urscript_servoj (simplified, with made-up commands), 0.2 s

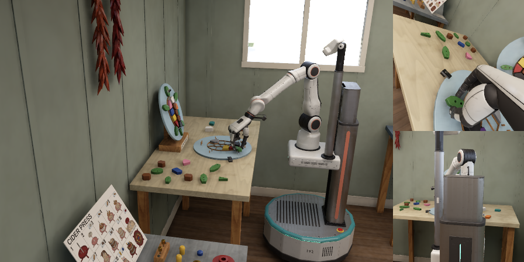R joints -33 1 122 -5 24 -7, 505 314 50, 0 -1 -100, 83 55 -1, 14, tips 21 41 176, 22 90 178, 9 64 89, -15 61 79, -31 59 72. Torso joints 377. Base. Camera 314 2678 1032, 18 -92 -35, -98 -19 1
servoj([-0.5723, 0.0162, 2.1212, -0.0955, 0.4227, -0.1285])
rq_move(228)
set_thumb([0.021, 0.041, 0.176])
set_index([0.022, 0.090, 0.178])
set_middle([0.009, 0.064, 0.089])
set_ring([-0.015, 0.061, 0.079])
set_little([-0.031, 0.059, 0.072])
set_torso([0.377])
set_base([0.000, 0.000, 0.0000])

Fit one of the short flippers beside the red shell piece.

servoj([-0.5719, 0.0273, 2.1332, -0.0865, 0.3952, -0.1228])
rq_move(255)
set_thumb([0.023, 0.058, 0.171])
set_index([0.025, 0.075, 0.173])
set_middle([0.009, 0.064, 0.088])
set_little([-0.030, 0.059, 0.072])
set_base([0.000, 0.000, 0.0001])
